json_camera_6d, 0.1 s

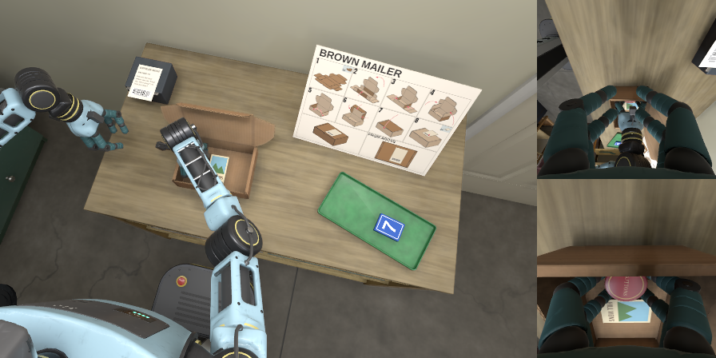R -215 -45 1048, 1 28 96, 18 -95 27, 39, tips 19 -28 131, 19 28 131, -19 26 130, -19 -27 130. L -392 -108 887, 30 32 90, 18 -95 27, 25, tips 19 20 131, 19 -21 131, -19 -21 131, -19 21 131. Base. Camera 1840, 0 -27 -96
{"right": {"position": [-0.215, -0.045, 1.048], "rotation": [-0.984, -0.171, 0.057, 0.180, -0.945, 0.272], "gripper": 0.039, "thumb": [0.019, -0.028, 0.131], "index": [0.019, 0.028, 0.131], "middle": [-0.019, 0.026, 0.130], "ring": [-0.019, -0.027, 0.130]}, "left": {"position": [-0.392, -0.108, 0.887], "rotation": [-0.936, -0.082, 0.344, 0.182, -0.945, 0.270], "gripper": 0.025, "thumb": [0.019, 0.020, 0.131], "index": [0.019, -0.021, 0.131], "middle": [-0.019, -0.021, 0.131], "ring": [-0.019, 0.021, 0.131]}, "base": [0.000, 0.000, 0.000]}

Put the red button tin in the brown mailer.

{"right": {"position": [-0.214, -0.044, 1.052], "rotation": [-0.984, -0.172, 0.056, 0.180, -0.946, 0.269], "gripper": 0.025, "thumb": [0.018, -0.022, 0.129], "index": [0.019, 0.018, 0.128], "middle": [-0.018, 0.017, 0.128], "ring": [-0.018, -0.017, 0.128]}, "left": {"position": [-0.392, -0.108, 0.887], "rotation": [-0.936, -0.083, 0.343, 0.182, -0.945, 0.270], "gripper": 0.025, "thumb": [0.019, 0.020, 0.130], "index": [0.019, -0.021, 0.131], "middle": [-0.019, -0.021, 0.131], "ring": [-0.019, 0.021, 0.131]}, "base": [0.000, 0.000, 0.000]}
